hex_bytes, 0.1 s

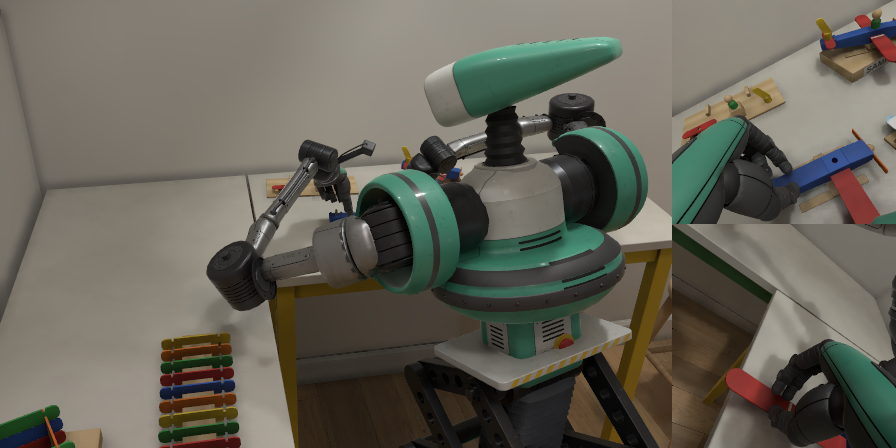R 104 791 1313, -4 100 -2, -100 -4 -7, 11, tips 16 35 123, 23 60 124, 6 62 125, -11 43 56, -22 42 51. L 36 779 1436, 31 95 2, 7 0 -100, 3, tips 15 -34 124, 16 -60 126, 6 -44 75, -10 -40 66, -22 -39 60. Base. Camera 828, 0 50 87, 100 -1 0

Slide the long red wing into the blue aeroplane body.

7E67F68047F48027D6FFF8008008008008008008008008008008008008008008007F680181B800800800F86800800800800800800800800800800800800800800800800800800
